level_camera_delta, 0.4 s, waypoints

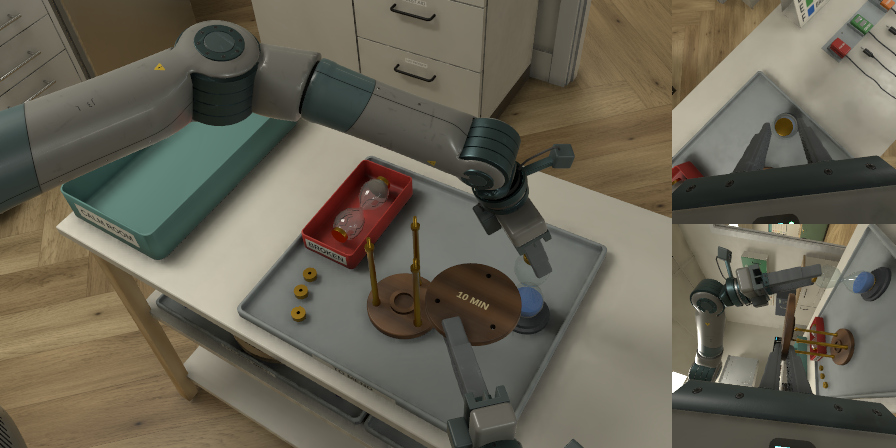R 63 796 481, -18 0 98, 0 100 0, 10. L 198 843 634, 33 94 10, 30 0 -95, 49. Base. Camera 1015, -9 76 65, 99 11 0

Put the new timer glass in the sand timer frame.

R500499501501499500490 L500500500500500500494 B500500500
